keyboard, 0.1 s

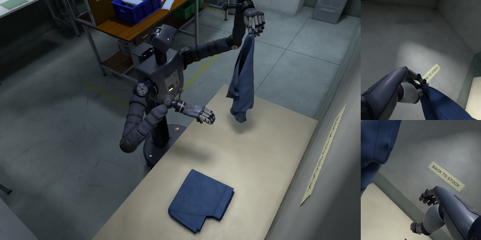R 74 955 780, 55 82 -19, 78 -58 -26, 62, tips 15 8 125, 21 85 126, 4 85 125, -12 86 122, -27 87 110. L 297 626 1014, 10 71 -70, -10 71 70, 0, tips 20 -46 122, 31 -56 126, 4 -50 124, -13 -47 122, -27 -49 109. Base. Camera 2147, -5 77 64, 100 7 0

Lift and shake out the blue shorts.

R> x1
